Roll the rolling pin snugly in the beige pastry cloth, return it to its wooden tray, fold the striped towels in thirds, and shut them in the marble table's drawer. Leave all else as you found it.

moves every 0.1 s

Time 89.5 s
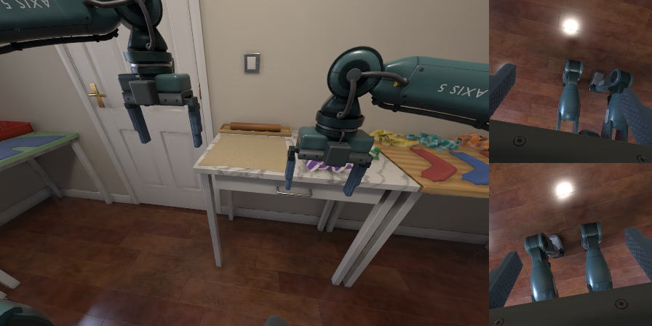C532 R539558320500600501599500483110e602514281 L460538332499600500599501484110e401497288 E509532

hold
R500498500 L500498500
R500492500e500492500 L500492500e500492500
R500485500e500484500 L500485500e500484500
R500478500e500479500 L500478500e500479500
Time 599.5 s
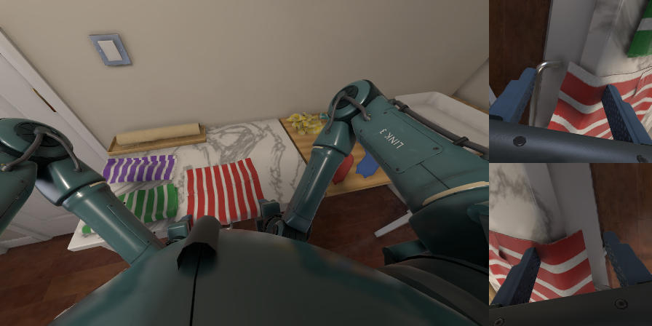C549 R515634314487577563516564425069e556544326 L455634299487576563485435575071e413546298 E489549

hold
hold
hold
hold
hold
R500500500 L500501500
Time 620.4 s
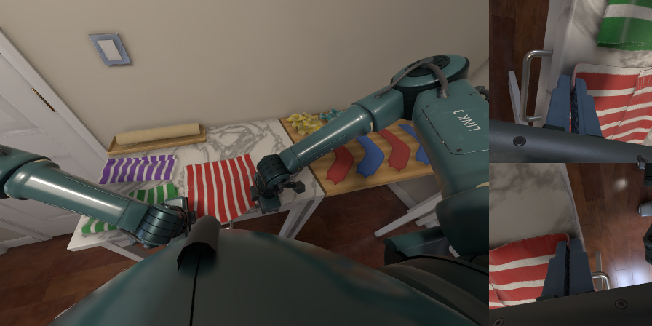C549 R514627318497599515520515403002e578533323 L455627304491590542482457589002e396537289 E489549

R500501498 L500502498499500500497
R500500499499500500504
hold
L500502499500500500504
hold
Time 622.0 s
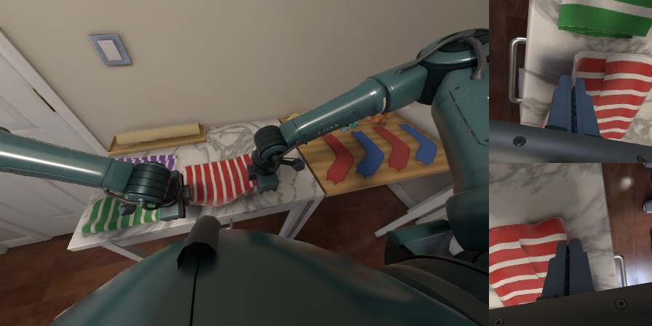C549 R512613327497599516520516403002e580524321 L453613312494595531481468593002e393524284 E489549

R496488519 L496488518495500499500
R496489520498500500500e498493499 L497489519494500499500
R495489520498500500500 L496490519494501499500
R495490520498500499500 L496490518494501499500
R495492520498500499500 L496491519495500499500
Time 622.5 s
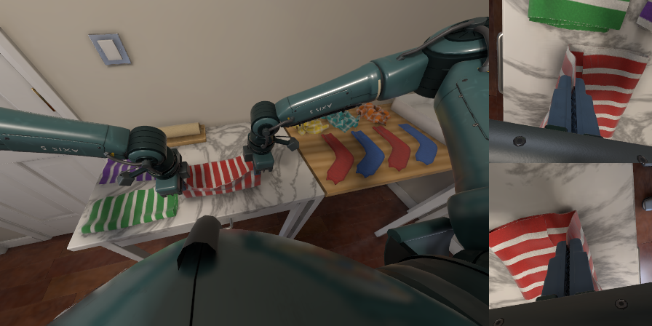C549 R510606337498599512520512403002e579521321 L451607322496598521481479596002e392520283 E489549

R495494520497499500500 L496494519494500499500e504497503
R495498520496500500500 L496498519493500498500e506499505
R495501520494500499500 L496501520492500498500e506505507
R494504521493500498500 L495505520492500498500
R494506521493500498500 L495507520492500498500
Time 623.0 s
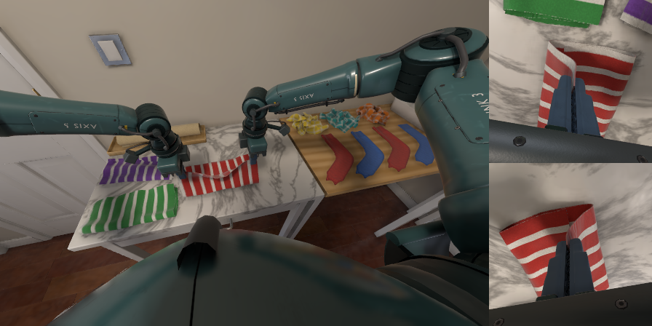C549 R507607348500600502520502402002e573524323 L449607332499600507481493598002e395522285 E489549

R494507521494500499500 L495507520492500499500
R495507521494500499500 L496507520491500499500
R495507521494500499500 L496507519491500498500
R495508519494500499500 L496508518492500498500
R495509516494500499500 L496510516494500499500
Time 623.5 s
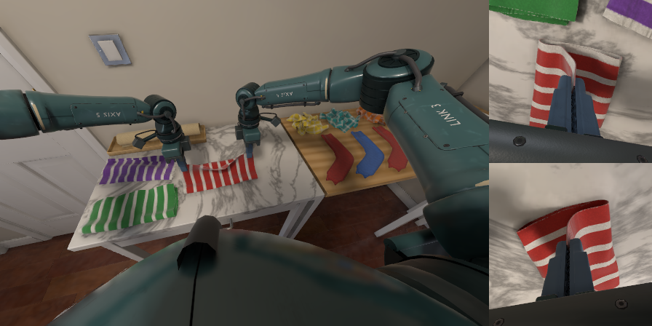C549 R505611359502599490520489403002e564531326 L446611342502600491481509598002e401529291 E489549

R497511514495500499500 L497512513495500499500
R497512512496500499500 L498512511495500499500
R498513510497500499500 L498512510495500499500
R498513509496500499500 L498513509496500499500
R498513510496500499500 L498514509496500499500
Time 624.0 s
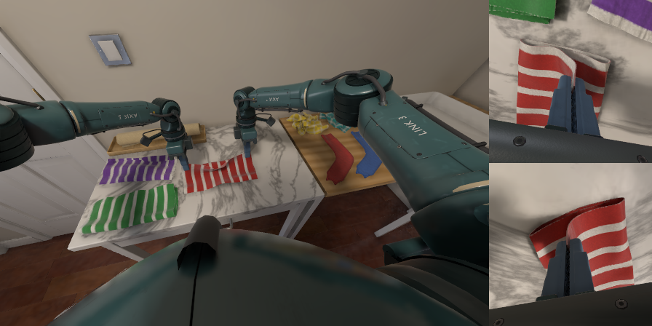C549 R503618364504598481519481404002e555539326 L445618348504598483481518597002e408537296 E489549

R497513511496499499500 L498513509496500500500
R497513511496499499500 L498513509495500500500
R497513510496500499500 L499513509495500499500
R498512509497500500500 L499513509496500499500
R499507506 L499508506
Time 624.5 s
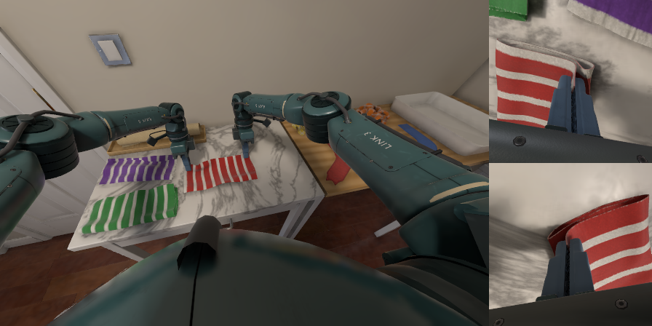C549 R502624369505597475520474405002e541548325 L444625352505597475481526595002e417545299 E489549

hold
L499499500500500500500
hold
hold
R500502502501500500510 L500501502501500500510
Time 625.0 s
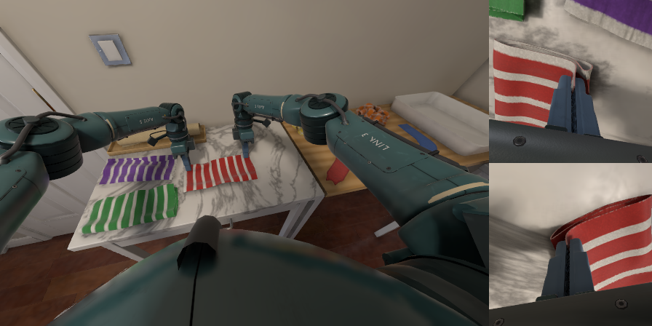C549 R502624370505597475520475405002e540549324 L444625352505597475481526595003e418546300 E489549

R499502503502500500511 L500502503503500501511
R499503504503500500500 L499503504504500501500
R499502504504500501507 L499502504504500501507
R500502504504501501500 L499502505504500501500
R499502504504501501507 L500502505504500501507
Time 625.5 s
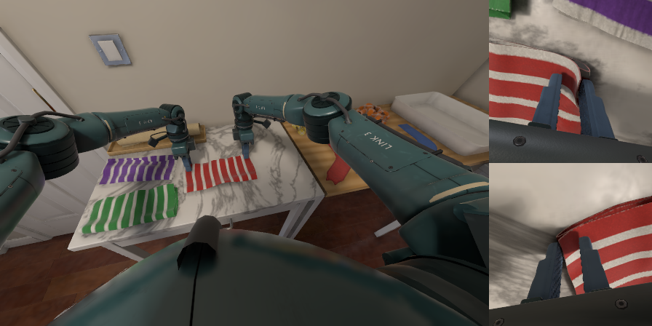C549 R502626372504598481519481404024e542549325 L444626355503598482481519596024e417545299 E489549

R498502506506500501500 L499501506505500501500
R498500508507500501506 L498500508507500501506
R499500509508500502500 L498500509508500501500
R499500509508500502507 L498501509508500501507
R499501509507500502500 L498501509508500502500
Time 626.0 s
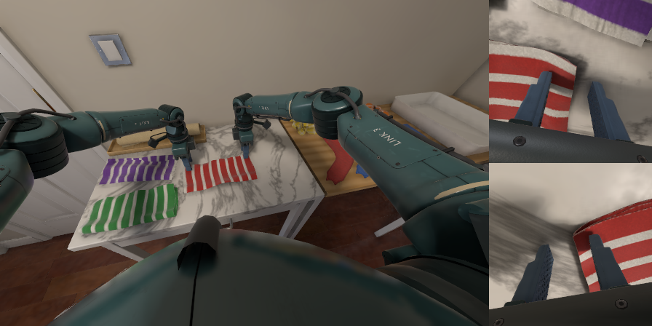C549 R501626376501600494520494402040e546546326 L443626359501600494481506598040e414544298 E489549

R498500508507500501505 L498499508507500502505
R499496505 L499495505504500501500
R499491501502500501505 L500492501502500500505
R500489500 L500490499
R501490498500500500500 L501490498
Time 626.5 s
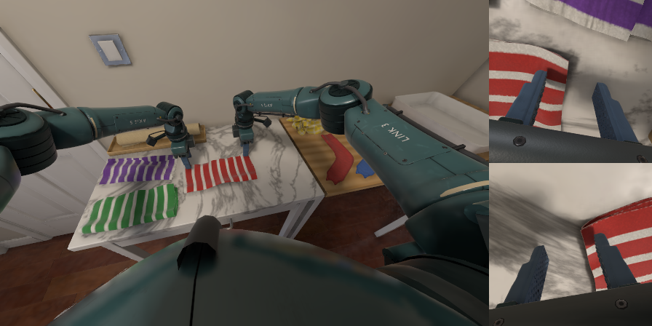C549 R501623378500600500520500402050e549543326 L442623361500600500481500598050e412541298 E489549

R502494489 L503493490
R505498479e519486502 L504498480e487487495
R507500473 L504500476
R506500472 L505500475
R506501473 L505500475
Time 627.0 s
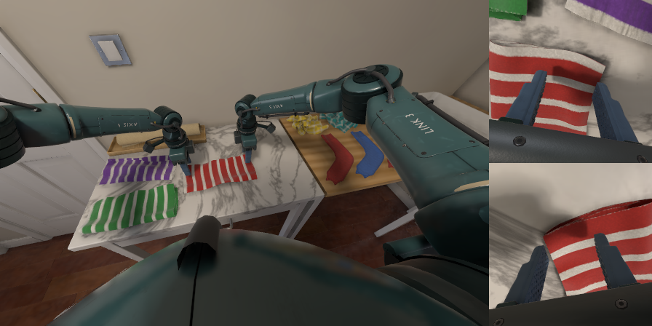C549 R503622366500600500520500402050e558537326 L445622350500600500481500598050e406535295 E489549

R506500475 L504500477
R503499484499500500500 L503500486
R501500494 L501500495
hold
hold
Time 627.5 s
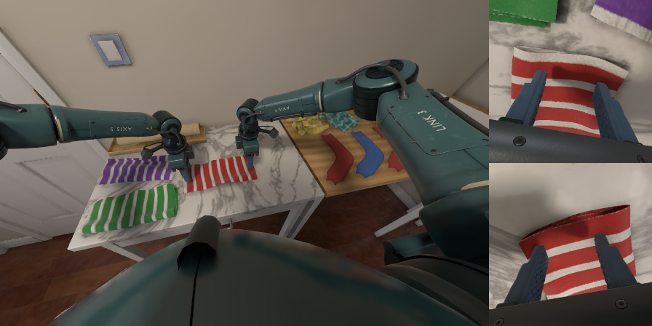C549 R504622361500600500520500402050e562535326 L446622345500600500481500598050e403533293 E489549

R500490500 L500490500
R500481499 L500481500
R499477498 L499477500
R498480495 L499479500500501500500
R496484492503500500500 L498482499500507501500
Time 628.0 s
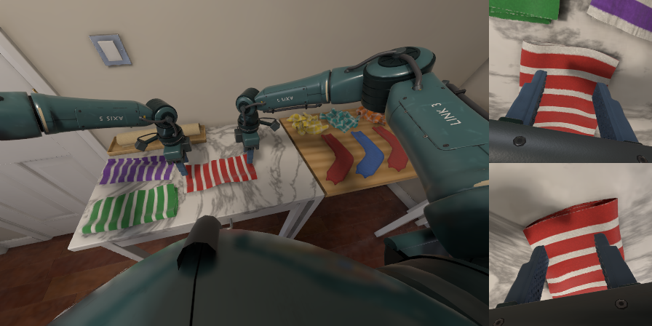C549 R503613359500600500520500402050e564531325 L445613345500600500482500598050e402529292 E489549

R495488488506500501496 L497484498501514501500
R494491485507500501500 L497486498501517501500
R493492483507500501500 L496487498501518501497
R491493482507500502500e501485497 L496488498501518501500
R492493481507500502497 L496488498502518501500
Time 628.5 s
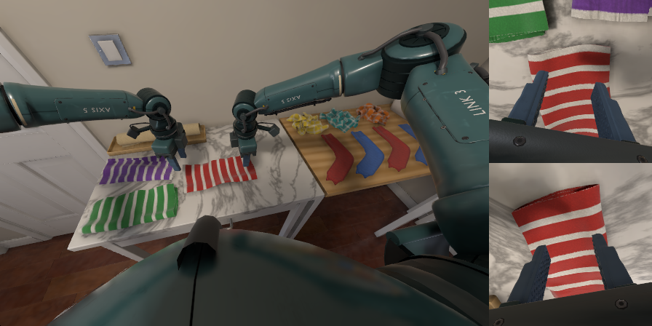C549 R499608351497599513520514403043e566523324 L444605344498600502514498599047e399525289 E489549

R492493481507500501500 L496488498502518501500e495490494
R492492482507500501500 L496488498501518501500e496491495
R492493482507500501500 L496488497501517501500
R493493482507500501496 L496488498501517501500
R492493482507500501500 L496488498501518501500
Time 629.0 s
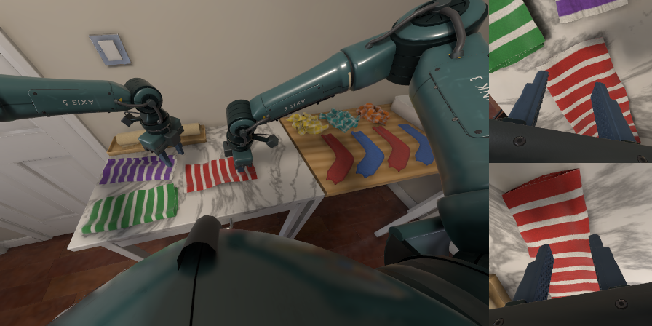C549 R495603341495596527520527406039e565517323 L441599343498600505545496589047e396521286 E489549

R492493482507500501500 L496488498501518501497
R492492482507500502500 L496488498502517501500
R492492481507500502496 L496488497502517501500
R492492482507500501500 L497488497501518502500
R493493483506500501500 L496489498501517502500
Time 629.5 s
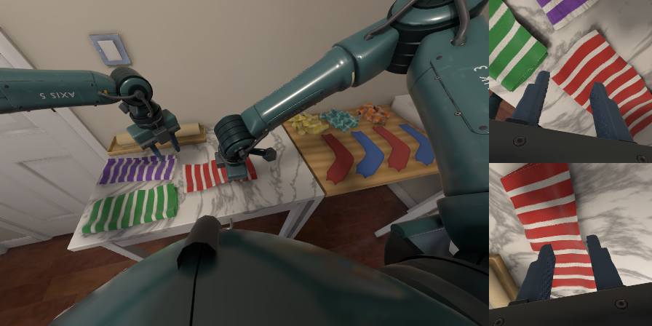C549 R490599332492592539519540410035e560512322 L440592341498600508571496570044e393519283 E489549

R496496490504500501500 L498493499501510501500
L499498500
R500500500
hold
hold
hold
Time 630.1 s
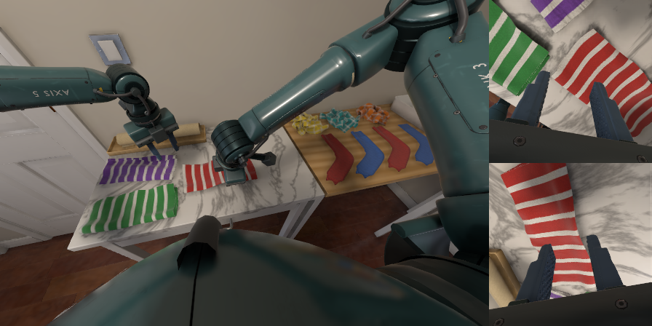C549 R490599330492591541518542411035e558511322 L439591341498600509575496566044e392519282 E489549

B496502500
B486509500
B472517499
B461523499
B457525499
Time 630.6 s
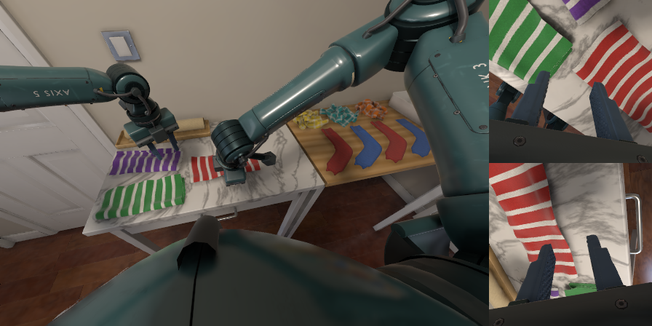C549 R490599330492591541518542411035e559511324 L439591341498600509575496566044e393519285 E489549

B461523499
B473516499
B487507500
hold
hold
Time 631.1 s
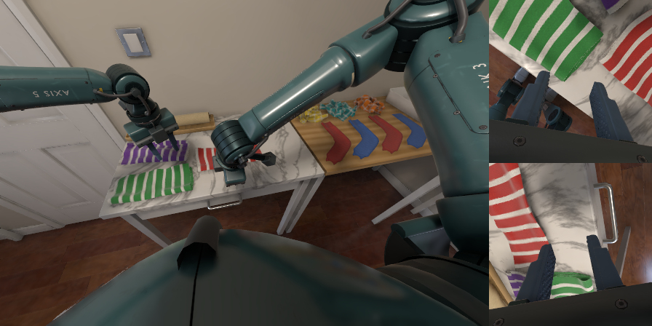C549 R490599330492591541518542411035e557511321 L439591341498600509575496566044e392519282 E489549

hold
hold
hold
hold
hold
R500505500e500505500 L500505500e500505500
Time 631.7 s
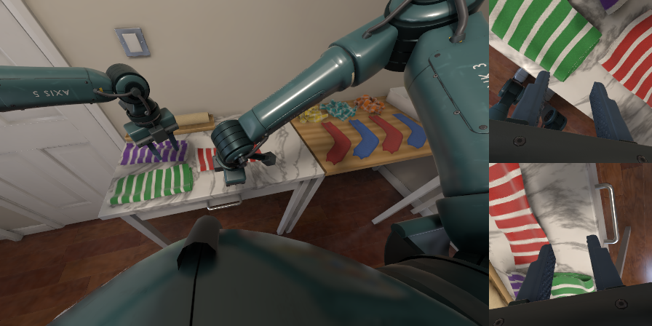C549 R490599330492591541518542411035e558511322 L439591341498600509575496566044e392519282 E489549

R500513500e500513500 L500513500e500513500
R500520500e500520500 L500520500e500520500
R500523500e500522500 L500523500e500522500
R500521500e500521500 L500521500e500521500
R500514500e501515500 L500514500e500516500
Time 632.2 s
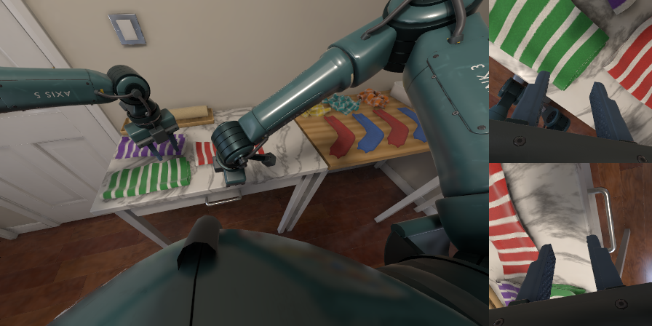C549 R490599330492591541518542411035e558511322 L439592341498600509575496566044e392518282 E489549

hold
hold
L500500500
hold
R500501500
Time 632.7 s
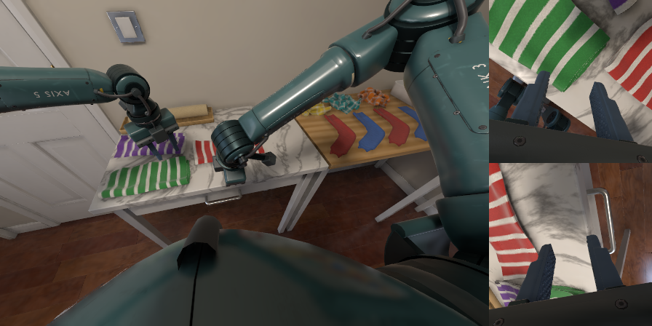C549 R490599330492591541518542411035e558512322 L439592341498600509575496566044e392519282 E489549

E504502
E519509
E539519
E549524
E540520
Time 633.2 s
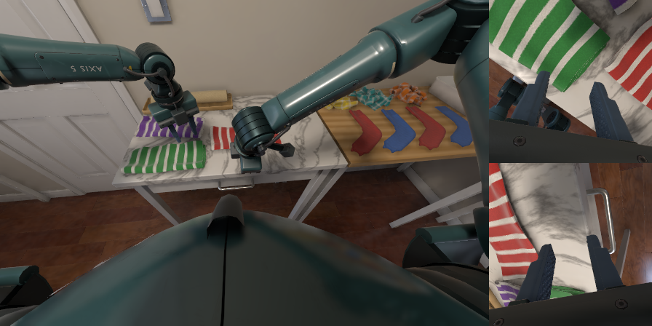C553 R504598331498591542505542409035e570510313 L456590350499600509584496554044e400518298 E497553

hold
hold
hold
hold
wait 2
R497510492503500500500
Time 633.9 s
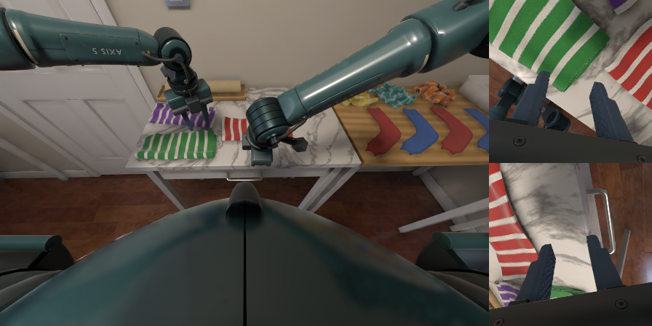C554 R509597331500591542500542409035e574510310 L462590352500600509587496550044e404517304 E500554

R494520484507499500500
R493525480508499500500
R493524481508499500500
R494524483508499500500
R494524486508500500500
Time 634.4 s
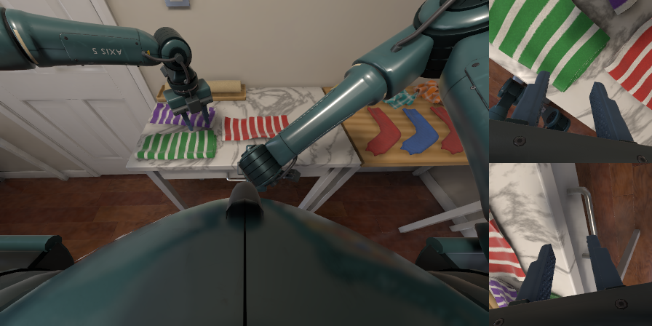C554 R506609322499584554502554416035e563519314 L462590352499600509587496550044e404517304 E500554

R495525491509500500500
R495525497511500500500
R496525501512500500500
R497525503512500500500e476527501
R497525504512500500500e476527499 Le500501500
